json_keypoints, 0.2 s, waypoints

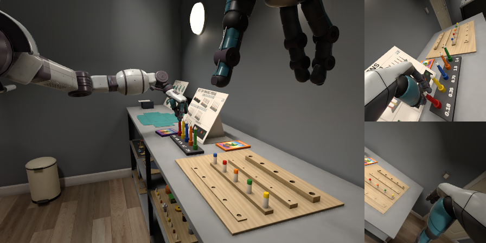R 546 -408 406, 0 0 -100, 100 0 0, 119, tips 21 -14 152, 30 130 154, 6 130 155. L 788 561 125, 6 -4 -100, -66 75 -7, 0, tips 8 -47 153, 36 -66 155, 9 -56 87. Base. Camera 323 -657 415, 36 90 -23, 93 -37 -2
{"right": {"points": [545.7, -407.9, 525.6, 476.3, -407.8, 405.5, 615.3, -408.0, 405.7], "thumb": [21.3, -13.5, 151.9], "index": [30.0, 129.6, 153.6], "middle": [5.7, 130.3, 154.5]}, "left": {"points": [780.3, 566.1, 244.3, 781.3, 568.3, 123.9, 794.5, 553.4, 125.4], "thumb": [8.1, -47.2, 153.3], "index": [36.3, -66.4, 155.4], "middle": [8.6, -55.9, 86.6]}, "base": [0.0, 0.0, 0.000]}

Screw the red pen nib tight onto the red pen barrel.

{"right": {"points": [545.6, -408.5, 526.3, 476.0, -408.5, 406.3, 615.0, -408.6, 406.3]}, "left": {"points": [780.3, 566.1, 244.3, 780.0, 569.9, 123.8, 795.8, 551.8, 125.6], "thumb": [22.4, -41.4, 152.9], "index": [23.9, -72.4, 154.9], "middle": [8.7, -55.9, 86.2]}, "base": [-0.1, -0.2, 0.000]}
